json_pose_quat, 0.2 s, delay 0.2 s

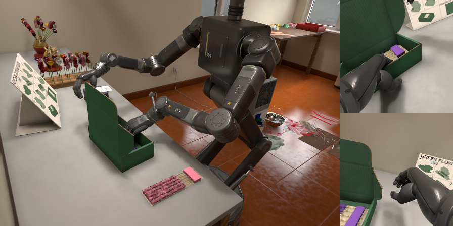R 629 -165 942, 24 52 -82, 94 7 32, 18, tips 16 31 124, 21 65 125, 4 64 125, -13 66 121, -27 68 109. L 457 -26 780, 13 -33 -94, -99 -5 -12, 18, tips 15 -30 124, 21 -63 126, 4 -63 125, -12 -62 120, -28 -66 109. Base. Camera 732 873 1439, -40 -77 -50, -90 43 6
{"right": {"position": [0.629, -0.165, 0.942], "rotation": [0.080, -0.618, -0.726, -0.292], "gripper": 0.018, "thumb": [0.016, 0.031, 0.124], "index": [0.021, 0.065, 0.125], "middle": [0.004, 0.064, 0.125], "ring": [-0.013, 0.066, 0.121], "little": [-0.027, 0.068, 0.109]}, "left": {"position": [0.457, -0.026, 0.780], "rotation": [0.072, 0.705, -0.686, 0.164], "gripper": 0.018, "thumb": [0.015, -0.030, 0.124], "index": [0.021, -0.063, 0.126], "middle": [0.004, -0.063, 0.125], "ring": [-0.012, -0.062, 0.120], "little": [-0.028, -0.066, 0.109]}, "base": [0.000, 0.000, 0.000]}

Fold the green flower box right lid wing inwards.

{"right": {"position": [0.646, -0.155, 0.940], "rotation": [-0.005, -0.624, -0.729, -0.280], "gripper": 0.022, "thumb": [0.015, 0.029, 0.124], "index": [0.021, 0.066, 0.125], "middle": [0.004, 0.066, 0.125], "ring": [-0.013, 0.065, 0.121], "little": [-0.027, 0.069, 0.109]}, "left": {"position": [0.453, -0.026, 0.767], "rotation": [0.085, 0.705, -0.686, 0.159], "gripper": 0.015, "index": [0.020, -0.058, 0.124], "middle": [0.004, -0.063, 0.126], "ring": [-0.014, -0.077, 0.125]}}
